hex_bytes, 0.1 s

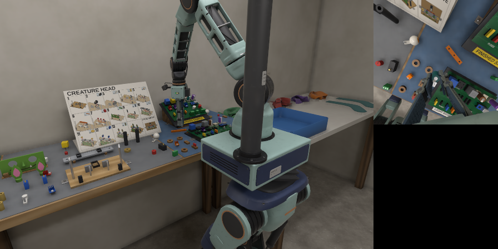R -41 358 1092, 0 100 1, 20 -1 98, 20. Base. Camera 448, -1 33 94, 100 3 0

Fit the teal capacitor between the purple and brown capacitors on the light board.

7789537A3800800800FFF800800800
